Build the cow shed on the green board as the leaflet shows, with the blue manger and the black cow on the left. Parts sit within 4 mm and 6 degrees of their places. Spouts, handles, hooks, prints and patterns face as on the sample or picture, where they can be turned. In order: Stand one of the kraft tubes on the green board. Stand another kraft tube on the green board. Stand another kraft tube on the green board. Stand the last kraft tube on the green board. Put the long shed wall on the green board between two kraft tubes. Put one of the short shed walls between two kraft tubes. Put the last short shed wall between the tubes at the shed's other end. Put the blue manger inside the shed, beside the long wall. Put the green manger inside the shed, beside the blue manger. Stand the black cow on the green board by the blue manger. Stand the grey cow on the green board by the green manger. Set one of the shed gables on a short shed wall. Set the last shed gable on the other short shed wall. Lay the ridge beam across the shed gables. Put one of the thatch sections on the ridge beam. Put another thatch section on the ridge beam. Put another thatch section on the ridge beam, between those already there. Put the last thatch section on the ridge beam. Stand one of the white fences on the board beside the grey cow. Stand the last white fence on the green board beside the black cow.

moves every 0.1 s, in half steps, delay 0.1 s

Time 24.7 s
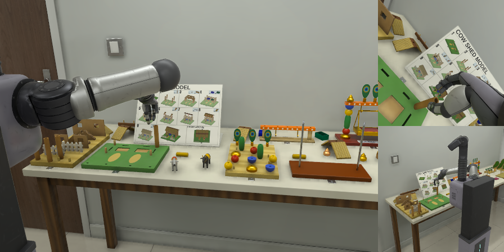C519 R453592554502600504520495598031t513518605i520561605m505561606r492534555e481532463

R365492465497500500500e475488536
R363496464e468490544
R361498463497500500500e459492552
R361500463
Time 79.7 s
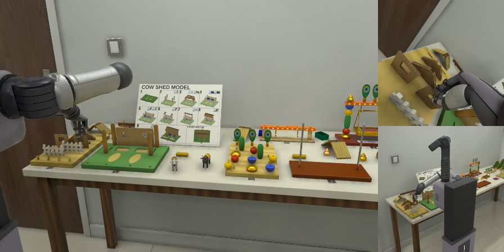C519 R381610560500600500519500598001t512531605i520545606m505546605r492534551e441539506

R498490499
R498474499
R498450499
R498426499
R504404498500504500500e514456483
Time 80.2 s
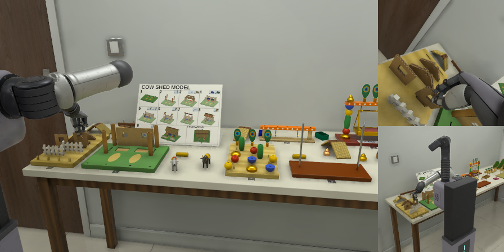C519 R381604560500600500519500598001t512531605i520544606m505546605r492535551e442536505

R518388496500512500500e520450475
R539392492500522500500e525454468
R561412487500532500500e532462462
R578440485500540500500
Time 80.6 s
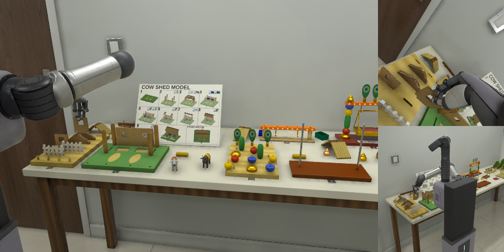C519 R387587559500600500529500596001t512531605i520544606m505546605r492535551e446528500

R586464484500546500500
R589478483500548500500
R589486483498548499500
R589486483498548499500e530502465
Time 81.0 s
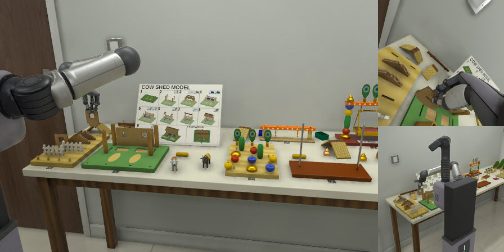C519 R402582556499600500554500584001t512531605i520544606m505546605r492535551e451526493

R588488485498548499500e527506468
R588488485498548499500
R588490485501548498500
R589488483501548498500
